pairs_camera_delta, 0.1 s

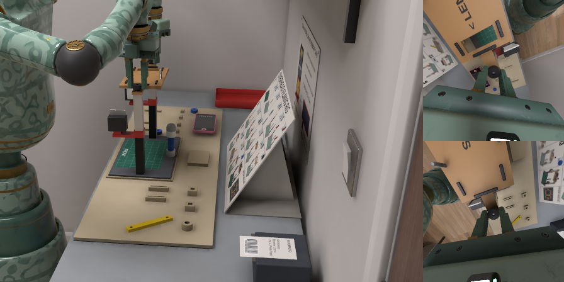R -191 -149 1511, -1 92 39, 99 7 -14, 25. L -178 -248 1748, -2 92 39, -76 -26 59, 25. Base. Camera 741, 4 -92 -39

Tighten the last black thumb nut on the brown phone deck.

R: position x=+0 y=+1 z=+0 rotation rx=-0.5 ry=+27.6 rz=+11.7 grip=-8 | L: position x=-1 y=+1 z=+0 rotation rx=-0.5 ry=+27.6 rz=+11.7 grip=-8 | base forward=+0 left=+0 turn_left=+0.0
